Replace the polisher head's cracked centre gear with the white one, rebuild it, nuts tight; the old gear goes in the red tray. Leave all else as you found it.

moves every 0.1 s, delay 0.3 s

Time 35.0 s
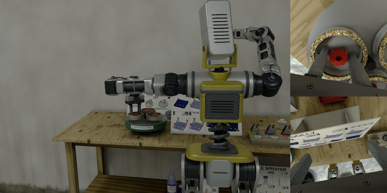C512 R612551677500600500598500483110e650500616 L481616672501600500590499543040e457557603

L500500501500551500500
L500500500500551500500
L499500500500551500500
L500500500500551500500
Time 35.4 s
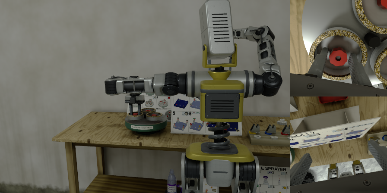C512 R612551677500600500598500483110e650500616 L481616672500600500591500459040e457556604

L500500500500551500500
L500500500500551500500
L500500500500550500500
L500500500500550500500
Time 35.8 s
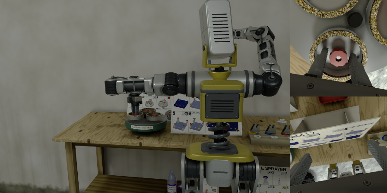C512 R612551677500600500598500483110e650500616 L481616672500600500537500407040e457557604

L500500500500548500500
L500500500500534500500
L500500500500518500500
L500500500500507500500
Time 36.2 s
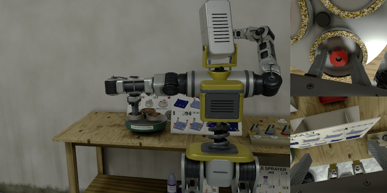C512 R612551677500600500598500483110e650500616 L481616672500600500463500407040e457557604

L500500500500502500500
hold
L500500500500500500460
hold
